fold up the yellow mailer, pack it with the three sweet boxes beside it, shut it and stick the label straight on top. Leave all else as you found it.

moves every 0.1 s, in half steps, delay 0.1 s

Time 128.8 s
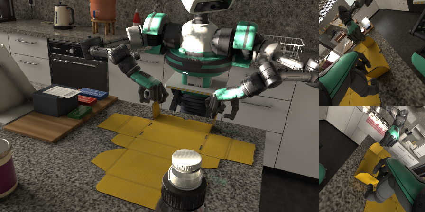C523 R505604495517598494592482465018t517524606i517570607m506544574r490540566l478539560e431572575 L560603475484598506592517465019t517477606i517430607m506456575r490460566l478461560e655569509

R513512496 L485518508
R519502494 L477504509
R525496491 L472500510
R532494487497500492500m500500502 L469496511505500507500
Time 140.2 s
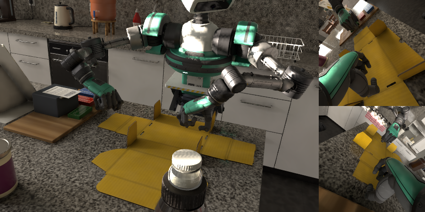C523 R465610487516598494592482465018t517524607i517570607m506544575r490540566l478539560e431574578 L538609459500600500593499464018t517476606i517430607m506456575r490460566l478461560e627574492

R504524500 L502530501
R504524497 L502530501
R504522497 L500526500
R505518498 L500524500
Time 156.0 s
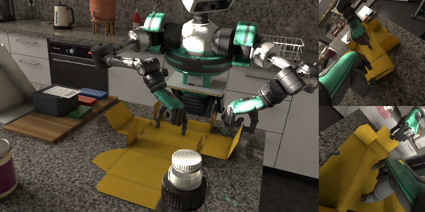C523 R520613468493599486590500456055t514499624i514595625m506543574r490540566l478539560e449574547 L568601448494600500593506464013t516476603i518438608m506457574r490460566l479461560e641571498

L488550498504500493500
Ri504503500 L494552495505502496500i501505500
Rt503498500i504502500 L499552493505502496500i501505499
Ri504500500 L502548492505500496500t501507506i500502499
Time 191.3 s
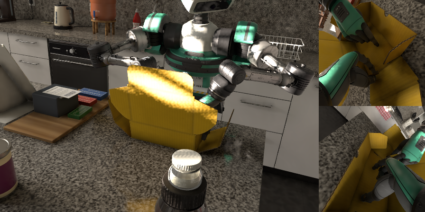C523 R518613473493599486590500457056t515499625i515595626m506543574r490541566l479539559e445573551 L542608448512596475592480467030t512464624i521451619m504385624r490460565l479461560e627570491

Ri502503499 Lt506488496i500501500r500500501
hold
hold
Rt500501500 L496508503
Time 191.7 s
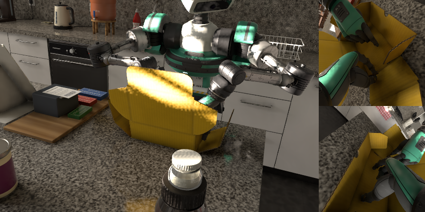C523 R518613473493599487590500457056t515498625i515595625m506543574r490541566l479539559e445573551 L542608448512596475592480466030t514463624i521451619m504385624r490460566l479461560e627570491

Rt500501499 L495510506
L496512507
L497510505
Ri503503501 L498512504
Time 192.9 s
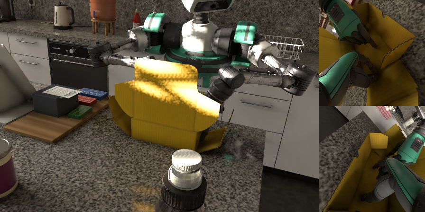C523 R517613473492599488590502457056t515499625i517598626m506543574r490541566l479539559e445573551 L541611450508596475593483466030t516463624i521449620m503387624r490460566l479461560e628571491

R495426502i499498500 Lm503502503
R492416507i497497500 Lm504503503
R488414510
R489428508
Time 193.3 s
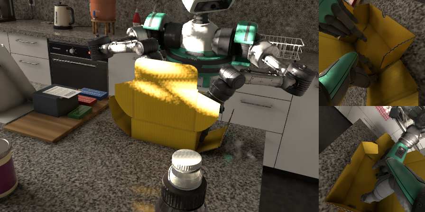C523 R516596475490599489590504457056t515498625i516596626m506543574r490541566l479539559e445566549 L541611450507597475593484466029t516463624i521450620m504388625r490459566l479461560e629572492

R493450505
R497476501
R497494496
hold
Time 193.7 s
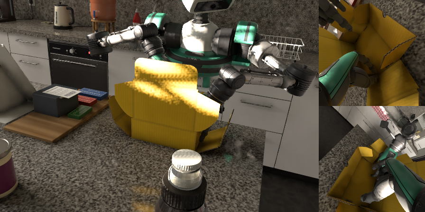C523 R515587477490599489590504457056t515498625i515595626m506543574r490541566l479539559e444562549 L541611450507597475593485466029t516463624i521450620m504388625r490459566l479461560e629572492

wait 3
R499504493
R498506490
hold
hold
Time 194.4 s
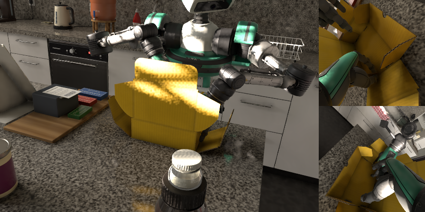C523 R515587476490599489590505457056t515498625i515595626m506543574r490541566l479539559e444562549 L541611450507597475593485466029t516463624i521450620m504388625r490459566l479461560e629572492

hold
Rl501499504
Rl500501506
Rl499500506
Rl499501506
Rl499501506
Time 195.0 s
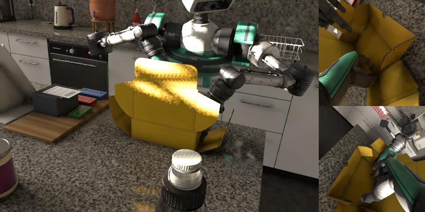C523 R515587476490599489590504457056t515498625i515595626m506543574r490541566l478539565e444562549 L541611450507597475593485466029t516463624i521450620m504388625r490459566l479461560e629572492

Rl499502506
Rl499503506
Rl499503506
Rl500504506
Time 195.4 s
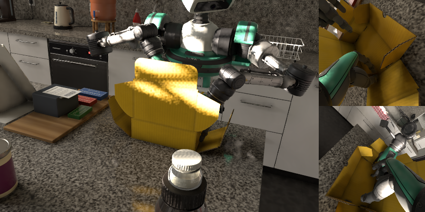C523 R515587476490599489590504457056t515498625i515595626m506543574r490541566l477542573e444562549 L541611450507597475593485466029t516463624i521450620m504388625r490459566l479461560e629572492

Rl500504506
Rl500505506
Rl500505506
R496502495l500505505e496494503
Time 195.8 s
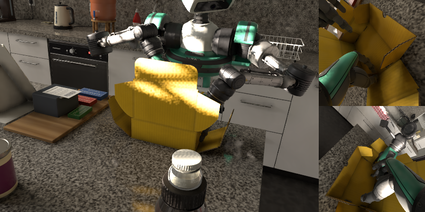C523 R515587476490599489590504457056t515498625i515595626m506543574r490541566l476547581e444562549 L541611450507597475593485466029t516463624i521450620m504388625r490459566l479461560e629572492

R492502498499510497500l500505505e489494512
R485500503497520496500l500504504 L505536498501500489500
R477500510496532495500l501503504
R468500513492544494500l501502503 L506536497503500490500
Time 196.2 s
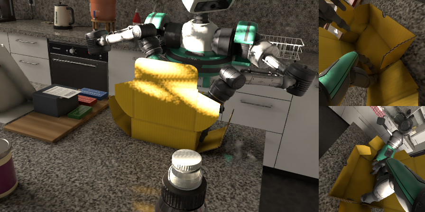C523 R513587477490599488585502448056t515498625i515595626m506543574r490541566l475552587e442561552 L541611450506596474593485466029t516463624i521450620m504388625r490459566l479461560e629572492

R462498516490554493500l501502503
R459498519490560493500l501502503 L504536497503500490500m500496499
R458498521489562492500l500502503 Lm500494498
R458498521489564492500l500502503 L505536496503500490500m501492497
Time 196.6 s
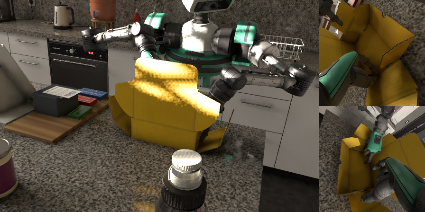C523 R505586482490598485557493418056t515498625i515595626m506543574r490541566l476554591e435561562 L541611450505597475593486466029t516463624i521450619m503388624r490459566l479461560e630572492

R456498520489564490500l500502503 Lm502491498
R456498520491564491500l501502503e489492526 L502532496m504494499
R455498522491566491500l501502503e490492520 Lm505497501
R456498520489566490500l501502503e495496509
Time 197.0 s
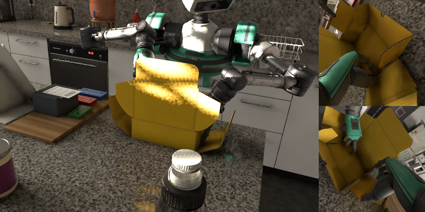C523 R496585487489598481513483402056t515498625i515595626m506543574r490541566l476556594e431560570 L541611450505597475593486466030t516464624i521451619m503385623r490458566l479461560e630572492

R456498520489564492500l500502503
R453498521491562491500l500502503
R449506525496552482500l500502503
R443516531499540472500l500503502
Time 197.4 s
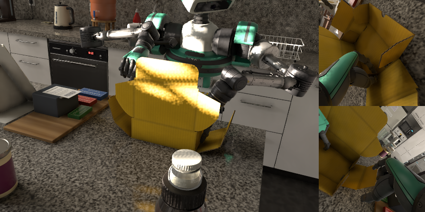C523 R486584493487597478466475409056t515498625i515595626m506543574r490541566l476559598e430560572 L541611450505597475593486466030t516464624i521451619m503386623r490458566l479461560e630572492

R450536530503520468500l500503502
R466554525508506468500l500503502
R488572514511502470500
R506580505513504475500l500502502
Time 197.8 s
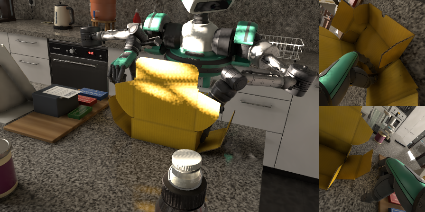C523 R478592500507598482450488415056t515498625i515595626m506543574r490541566l475563601e427562588 L541611450505597475593486466030t516464624i521451619m503386623r490458566l479461560e630572492

R522572496511508483500l500502502e503518490
R532556490506512489500l500503502e506518467
R540530487499516497500l500503502
R546508486494522503500l500503502
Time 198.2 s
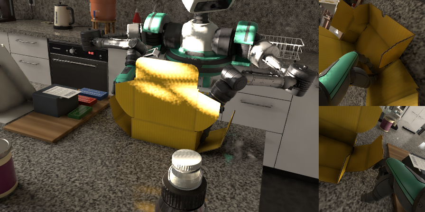C523 R484606500518597486443499418056t515498625i515595626m506543574r490541566l475566604e427566588 L541611450505597475593486466030t516464624i521451619m504386623r490458566l479461560e630572492

R543494486488526510500l500503502
R539494491485528515500l500503502
R539492491483528516500l500504501
R540492489481526515500l499504501
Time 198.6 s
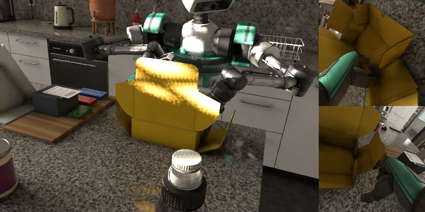C523 R493605499506597475429486431056t515498625i515595626m506543574r490541566l475570606e432571572 L541611450505597475593486466030t516464624i521451619m504386623r490458566l479461560e630572492

R536494487486524510500l499504501e545504422
R531496484490518506500e535446428
R514496473498508499500l500503501e512420459
R494492463506496489500l500503501e490446502
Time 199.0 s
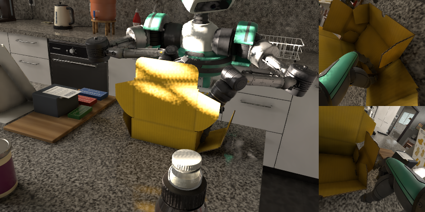C523 R500603496495593464421474445056t515498625i515595626m506543574r490541566l474574608e441569555 L541611450505597475593486466030t516464624i521451619m504386623r490458566l479461560e630572492

R485492459507490481500e477480526
R482492457506486480500l499503501
R483492455504486479500l499503501
R483494455501488480500l499504500
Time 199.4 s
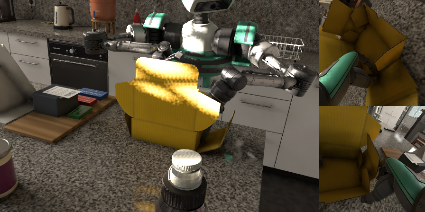C523 R498601488509595469423487438059t514496624i515595626m506543574r490541566l473578609e438562557 L541611450505597475593486466030t516464624i521451619m504386623r490458566l479461560e630572492

R484496458500490487500l499504500
R485498460500490491500
R490500472501494494500
R494502486
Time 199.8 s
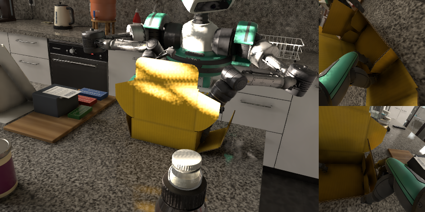C523 R496599481521593470427495432060t514494624i515595626m506543574r490541566l472583609e435562562 L541611450505597475593486466030t516464624i521451619m504386623r490458566l479461560e630572492

hold
hold
R498502487487496500500
R496500482470492500500
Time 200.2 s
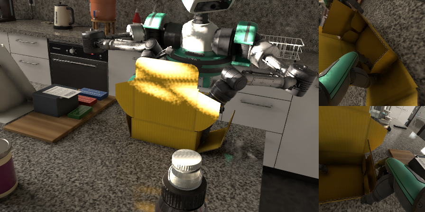C523 R496599480521593469427494432060t514494624i515595626m506543574r490541566l472583609e435562562 L541611450505597475593486466030t516464624i521451619m503386623r490458566l479461560e630572492

R495500484465488498500
R498500487466484496500
R501500489469482495500
R503500490471480494500
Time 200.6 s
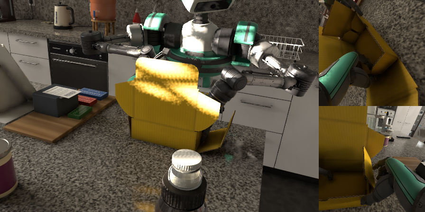C523 R496598478527582450434479428062t514492623i514595626m506543574r490541566l472583609e432566571 L541611450505597475593486466030t516464624i521451619m503386623r490458566l479461560e630572492

R503502490472476492500
R503504490478472491500
R502506488484470492500
R503506486490468493500
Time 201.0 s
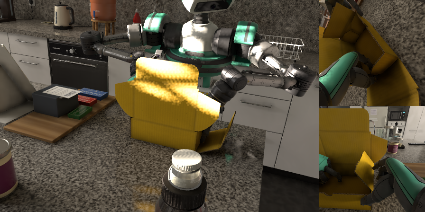C523 R497597477542571443447469421063t514492623i514595626m506543574r490541566l472583609e429568581 L541611450505597475593486466030t516464624i521451619m503386623r490458566l479461560e630572492

R506506485499466497500
R507506483506466501500
R508508480515472506500t499506501
R510510480523478512500i501497501e502452465
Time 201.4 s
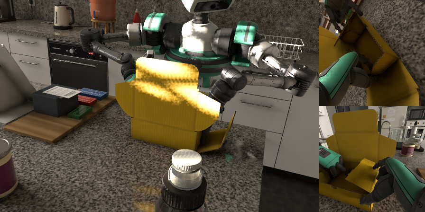C523 R499597475555571455467469411064t516492623i514597625m506543574r490541566l472583609e427566585 L541611450505597475593486466030t516464624i521451619m503386623r490458566l479461560e630572492

R509512482527482518500e508448455
R508514484526486523500i500496501e511454454
R505516487527492526500e514460451
R505516487528496528500
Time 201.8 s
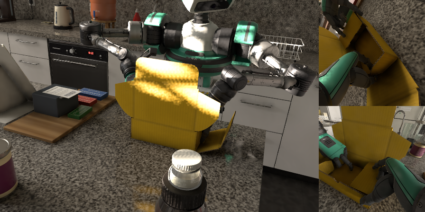C523 R500599474548584475481482404064t516491623i515597626m506543574r490541566l472583609e429556578 L541611450505597475593486466030t516464624i521451619m503386623r490458566l479461560e630572492

R504516488527498530500
R504514488525498531500
R506514489524500533500
R506516489524502533500
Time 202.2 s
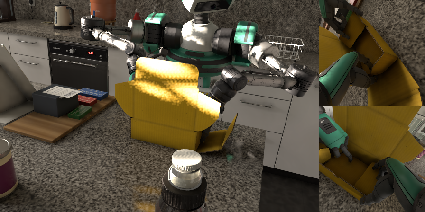C523 R501601474529595491485495401063t515492623i516595626m506543574r490541566l472583609e433549567 L541611450505597475593486466030t516464624i521451619m503386623r490458566l479461560e630572492

R505516491521504533500
R504516493519504533500e542470445
R504518493518506534500e543470448
R503520495516510533500t502506501e548476446
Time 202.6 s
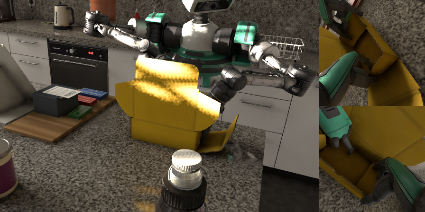C523 R501602474506600504483505402063t513492623i516596626m506543574r490541566l472583609e440543556 L541611450505597475593486466030t516464624i521451619m503386623r490458566l479461560e630572492

R502520496513514532500e545482453
R502522496508514527500t504506501e541486460
R501526498507512522500
R501530498508510515500
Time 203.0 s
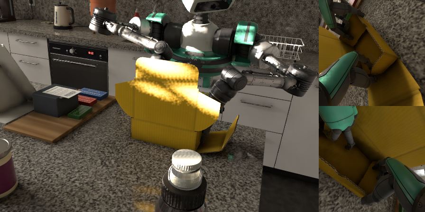C523 R501604474485598510474506404061t513494623i516596626m506543574r490541566l472583609e448539547 L541611450505597474593486466030t516464624i521451619m503386623r490458566l479461560e630572492

R499536497508506511500
R498540499509504509500
R498544499
R498546499
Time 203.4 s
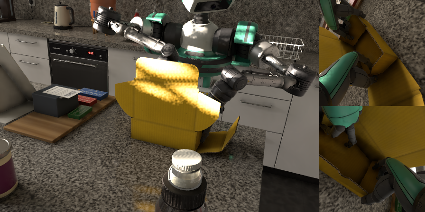C523 R502605474477597512471504404060t513495623i516595626m506543574r490542567l472583609e453538543 L541611450505597474593486467030t516464624i521451619m503386623r490458566l479461560e630572492

hold
hold
R494538499l501500500
hold
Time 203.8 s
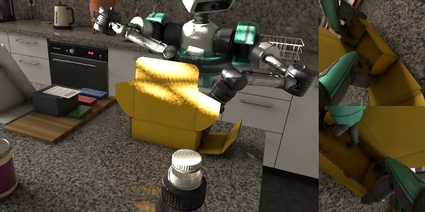C523 R502606474476596512471504404059t514495623i515594626m506543574r490541567l471583609e454538542 L541611450505597474593486467031t516464624i521451619m503385623r490458566l479461560e630572492

hold
hold
hold
R493522501508506497500
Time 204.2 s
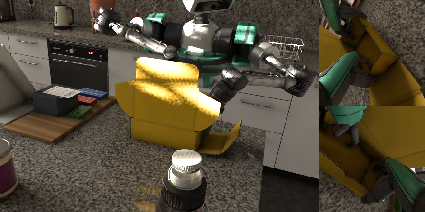C523 R502606474475596512471504404059t514495623i515594626m506543574r490541567l470583609e454538542 L541611450505597474593486467031t516464624i521451619m503385623r490458566l479461560e630572492

R492510503509508500500
R492504503509512505500
R490500502508516511500l502499500
R489500499510518514500
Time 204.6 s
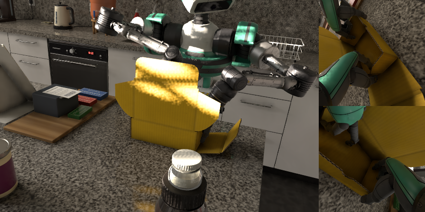C523 R502606475473595516466506406058t515496624i516595626m506543574r490541566l472583609e456538541 L541611450505597475593486466031t516464624i521451619m503385623r490458566l479461560e630572492

R490502497510518516500t500502500
R495504497507514513500t499502500
R496504495506510510500
R494508495t501500500
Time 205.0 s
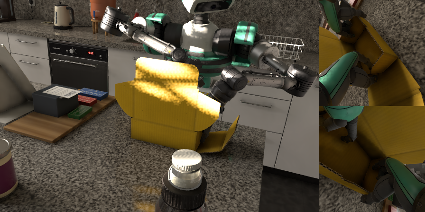C523 R501605476465591524456507410057t515497624i517595626m506543574r490541566l473583609e461537537 L541611450505597475593486466031t516464624i521451619m503385623r490458566l479461560e630572492

R494512495
R493518496e504502497
R493522496501502498500e501504498
R494524495500500496500e492508503
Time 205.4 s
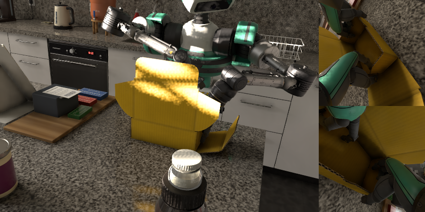C523 R501606476464590524456507410058t514496623i517595626m506543574r490541566l473583609e463537536 L541611450505597475593486466031t516464624i521451619m503385623r490458566l479461560e630572492

R496530495500496491500e483512507
R495534497498496490500e483512507
R495536497500496491500
R495544497504496493500
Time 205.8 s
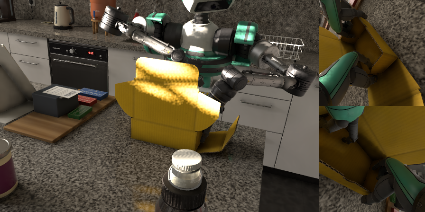C523 R501606475468593519459504409058t514496623i515594626m506543574r491541565l473583609e461537538 L541611450505597474593486467031t516464624i521451619m503385623r490458566l479461560e630572492

R493550496
R492550498
R492550498
hold
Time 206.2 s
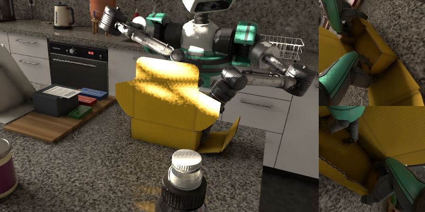C523 R501607475467593516461502408058t514496623i515594626m506543574r491541565l473583609e460537538 L541611450505596474593486467031t516464624i521451619m502385623r490458566l479461560e630572492

hold
R496536498t501504501i500498499l505468490
R500524500i500492499l507454465
R503510499i500491499l505464451
R507494499i500489500
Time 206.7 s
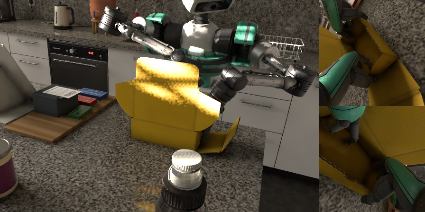C523 R501607475467593517461503408056t514496624i515590626m506543574r491541566l476552599e460537538 L541611450505597474593486466031t516464624i521451619m502386623r490458566l479461560e630573492

R510470503i500487500
R509442505504500497500i500488500e501468512
R506428510502496496500t500502500i500495500
R504428509502488496500t500512500i501494499m500500499r500500499l500500499
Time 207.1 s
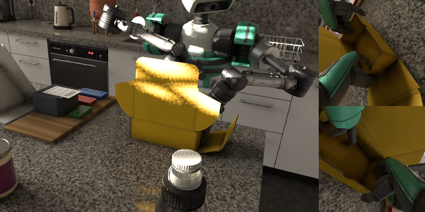C523 R503600477469593520461507408045t515500624i515575625m506543574r490541566l479539560e460534540 L541611450505597475593486466031t516464624i521451619m503386623r490458566l479461560e630572492

R498456504502472492500t500502500i500498500m500500501r500499500
R492484494502456488500t500505500i500496500
R485502490501444485500t500507500m500500501r500500501e442516546
R482504491502438483500t500512500
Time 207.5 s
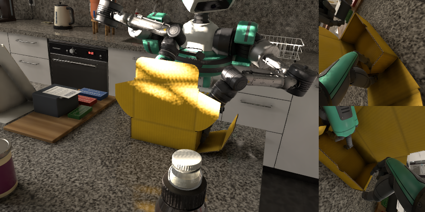C523 R504589478471595514480509402037t515505624i515571625m506543574r490540565l479539559e453531546 L541611450505597475593486466031t516464624i521451619m503386623r490458566l479461560e630572492

R482502491503434481500t500512500
R483502489501434480500t500512500
R481504488500436482500t500508499i501490498m500500499r500500499
R481506488500436482500t501519496i502479494m500500497r500500497l501501498e469534533
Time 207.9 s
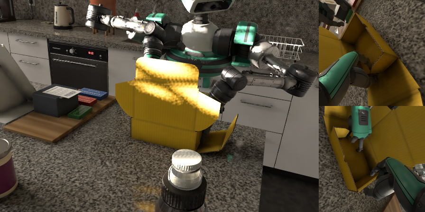C523 R501589477480598504529509405023t515519625i515570625m506543575r490540566l479539559e441538556 L541611450505597475593486466030t516464624i521451619m503386623r490458566l479461560e630572492

R481506488501434480500t499502500i499501500m500501500r500500501l500500501
R481504488501434480500t500499501m500500501r500500501l500500501
R481506488502440483500
R484504487501446485500
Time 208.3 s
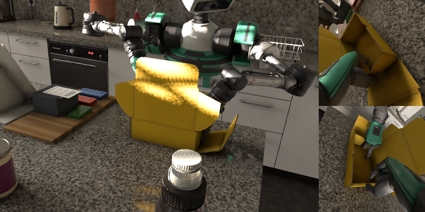C523 R498589475493600497571503429012t515527624i515564624m506544574r490540566l479539559e436546561 L541611450505597475593486466031t516464624i521451619m503386623r490458566l479461560e630572492

R488504489500454487500t500499500
R489506490500462491500
R493506492499472493500
R495504493501482494500
